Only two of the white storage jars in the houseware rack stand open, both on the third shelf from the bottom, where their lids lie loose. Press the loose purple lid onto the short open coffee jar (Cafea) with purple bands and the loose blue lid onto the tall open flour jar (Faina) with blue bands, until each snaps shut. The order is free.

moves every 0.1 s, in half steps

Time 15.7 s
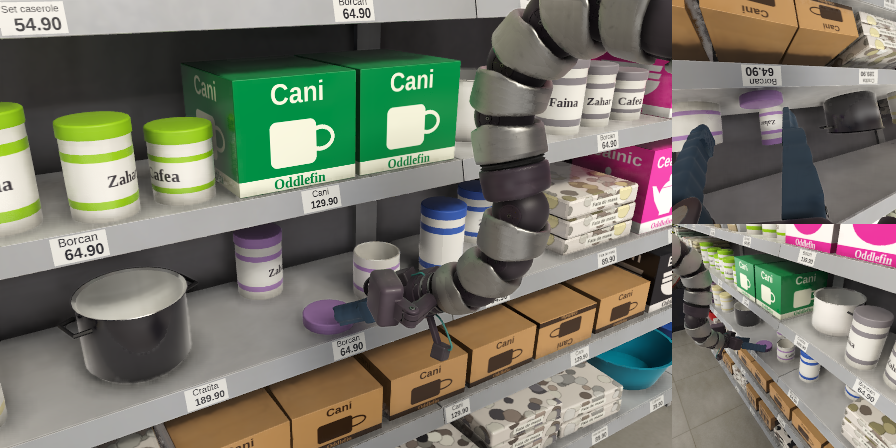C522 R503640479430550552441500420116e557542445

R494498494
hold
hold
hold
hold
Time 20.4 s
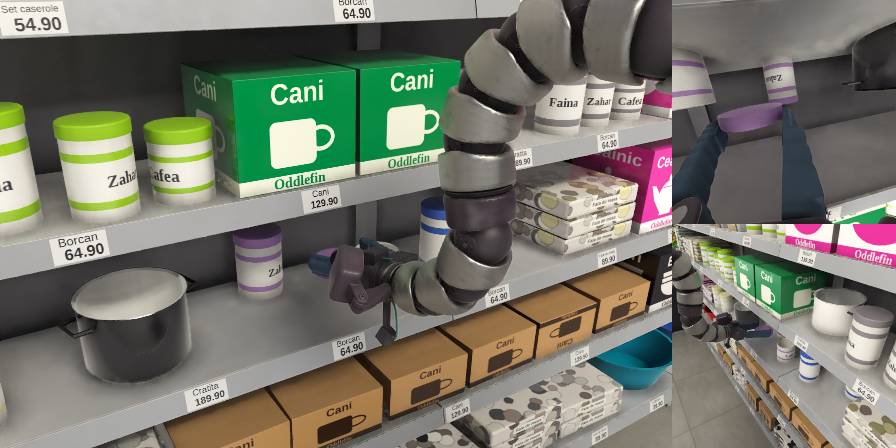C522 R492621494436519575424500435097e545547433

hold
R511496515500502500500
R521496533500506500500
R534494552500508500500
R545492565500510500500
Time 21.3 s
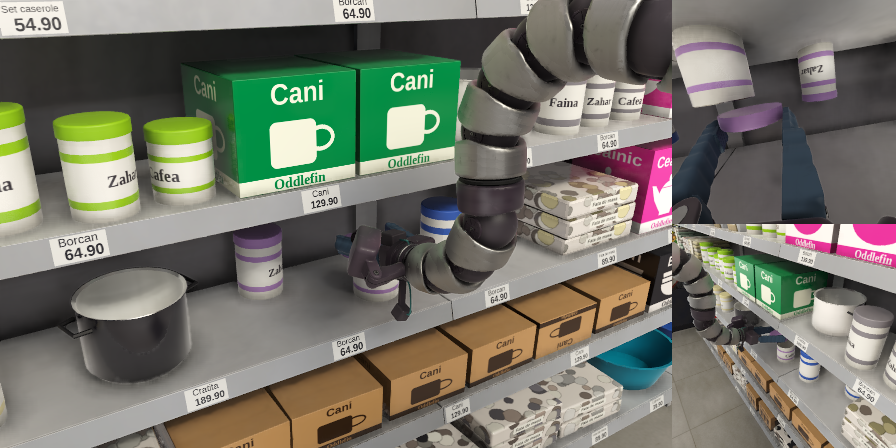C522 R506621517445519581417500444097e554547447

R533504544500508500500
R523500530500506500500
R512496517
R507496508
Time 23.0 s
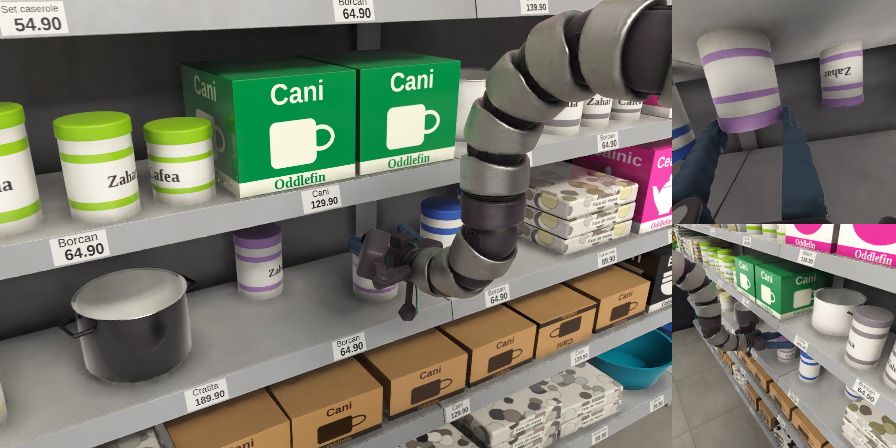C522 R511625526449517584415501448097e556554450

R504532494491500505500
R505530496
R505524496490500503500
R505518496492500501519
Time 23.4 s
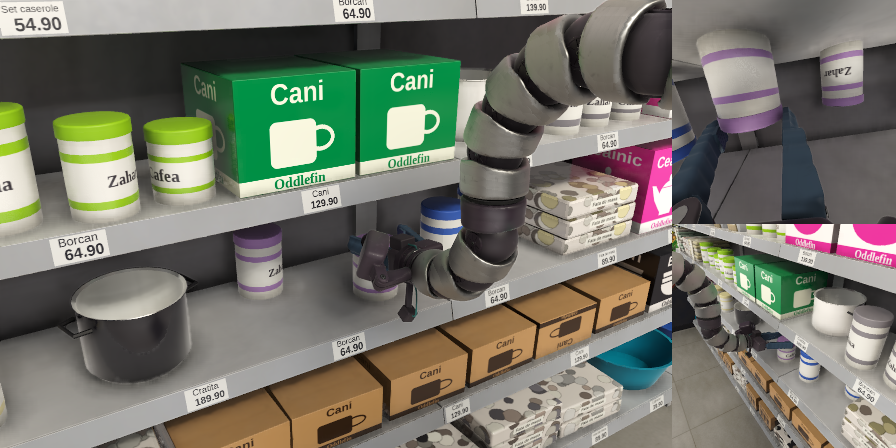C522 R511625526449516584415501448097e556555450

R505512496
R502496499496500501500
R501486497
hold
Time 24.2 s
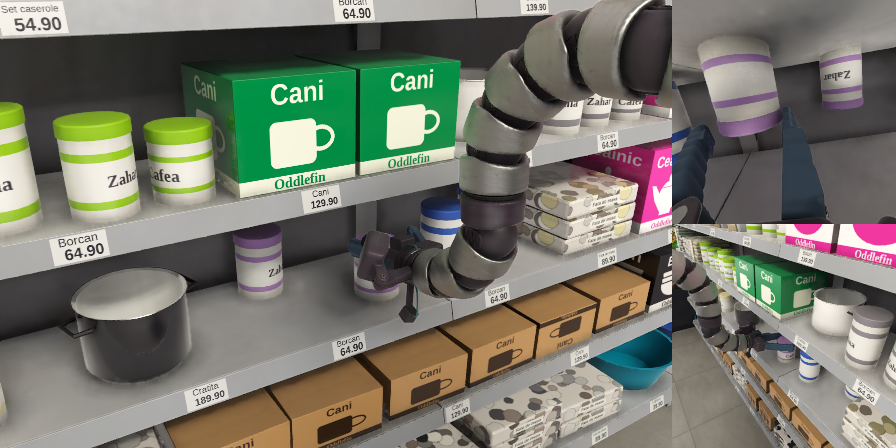C522 R512627525449519584415500448116e557554450

R510496480
R522496457
R535498438497500499500
R545500426e521492481
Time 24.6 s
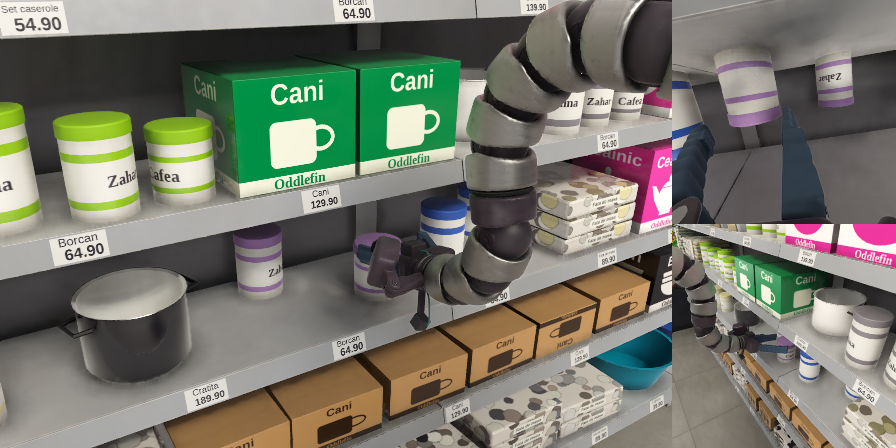C522 R517627515449521584415500448116e558552448

R554502419492500494500e527482487
R550502423487500492500e530470494
R541500432485498492500e523464499
R535504446485500492500e516470499
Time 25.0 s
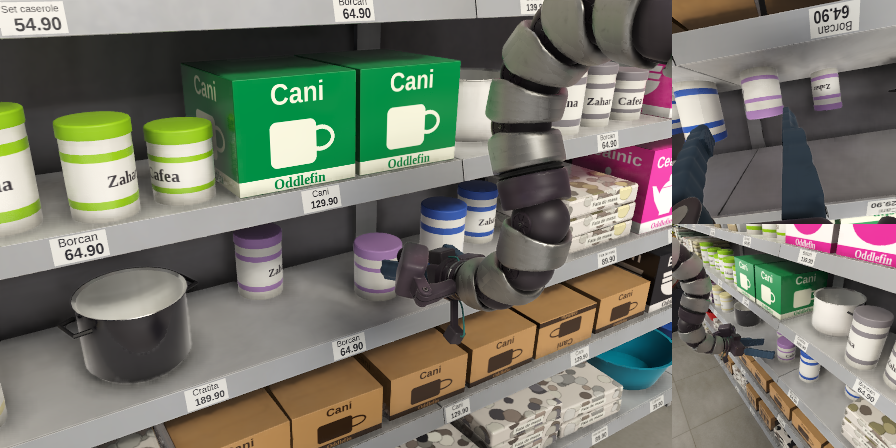C522 R527627499451532581415500448116e563545446

R520502470492500494500
R507498489
hold
hold
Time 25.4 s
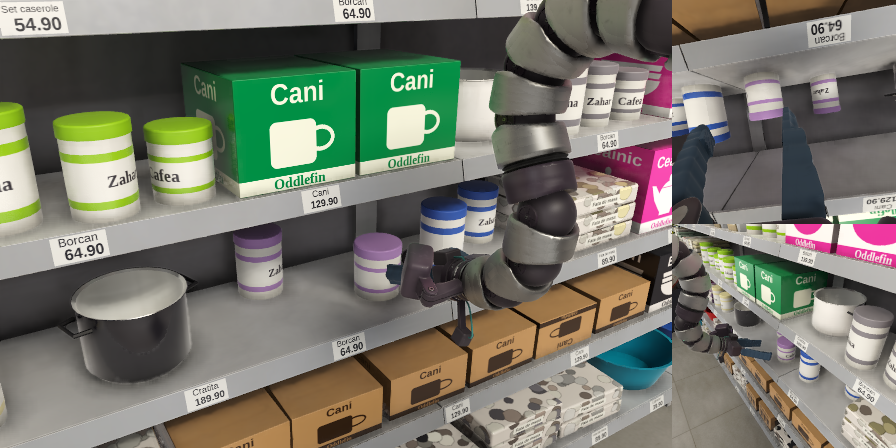C522 R528628497451535580415500448116e564543445

hold
hold
hold
hold
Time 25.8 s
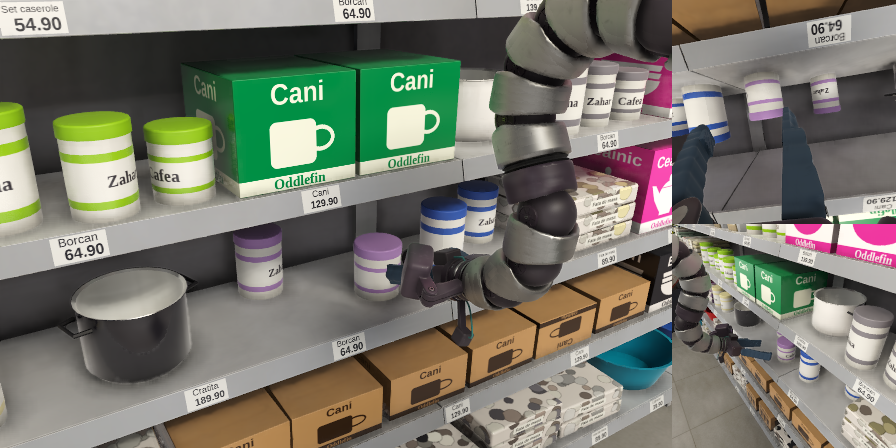C522 R528628497451535580415500448116e564543445

hold
hold
hold
hold
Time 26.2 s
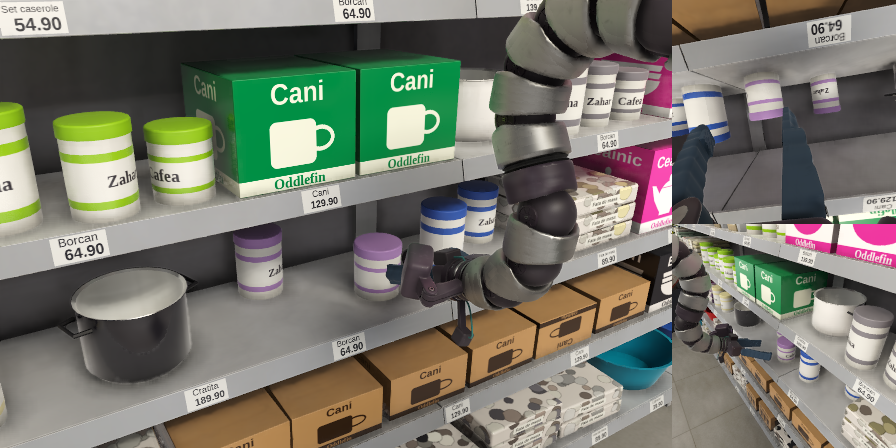C522 R528628497451535580415500448116e564543445

done
